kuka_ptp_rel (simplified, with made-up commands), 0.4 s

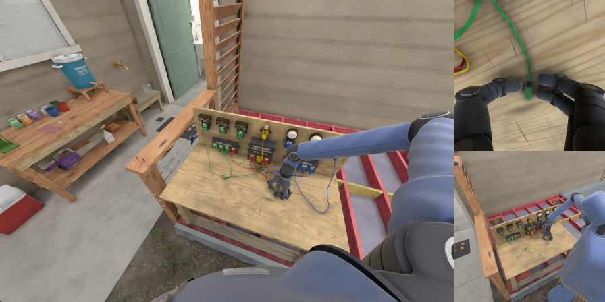R joints 79 63 -121 109 -51 -17 -82, 554 -449 10, 0 1 -100, -84 -54 -1, 25, tips 0 -24 159, 15 23 160, -15 23 160. Torso joints 924. Camera 135 -27 921, 68 -15 -72, -21 -98 0

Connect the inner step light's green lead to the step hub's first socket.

PTP_REL {A1 -0.61, A2 -0.35, A3 -0.02, A4 -0.59, A5 0.61, A6 -0.09, A7 -0.28}
GRIP(24.9)
